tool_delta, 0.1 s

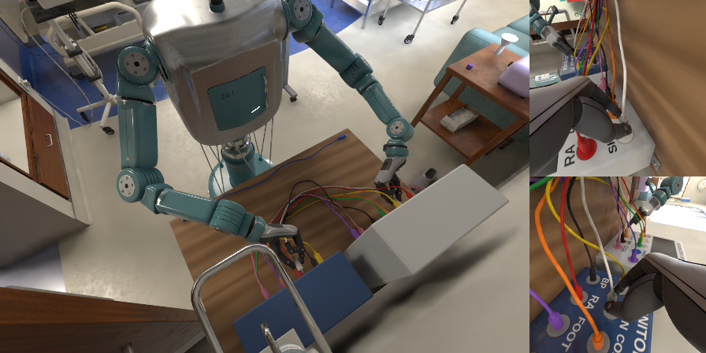R 63 666 131, 42 57 -70, 86 0 52, 4, tips 16 33 124, 16 58 125, 7 45 62. L 399 734 334, 42 57 -70, 86 0 51, 3, tips 16 -34 125, 16 -59 126, 7 -45 63. Base. Camera 1582, -3 86 51, 100 3 0

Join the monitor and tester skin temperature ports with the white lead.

R499500503500500500497t500506498i501494498m500500500 L498499503500500500497t500491498i501511496m500500500 B500500500
